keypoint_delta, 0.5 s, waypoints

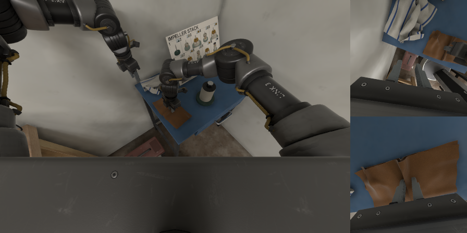R -22 627 387, 0 100 0, 65 0 -76, 17. L -212 458 484, 7 100 5, 71 -1 -70, 36. Base. Head 0 62. Camera 1441, 0 88 47, 100 0 0

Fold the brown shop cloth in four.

R500503502507500489494499505 L501500500500499501500499501 B500500499
